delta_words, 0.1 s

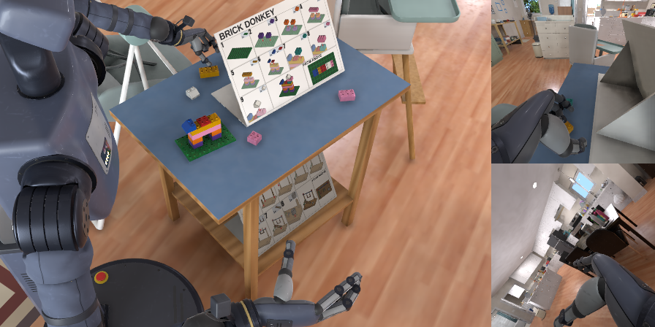R 117 783 435, 51 -7 86, 86 5 -51, 96, tips 15 -12 123, 21 106 124, 4 106 125, -13 107 122, -28 104 102. L -116 1112 1368, 56 81 -18, -31 0 -95, 36, tips 15 -11 124, 15 -82 125, 7 -43 74, -10 -40 66, -21 -39 59. Base. Camera 1936, -1 77 64, 100 1 0

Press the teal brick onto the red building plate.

R right 0 L right 7 down 9 away 38 tipaway 2 cw 6 tipleft 5 open 1t500499500i500500500m500499499r500500500l500500500 B500500500
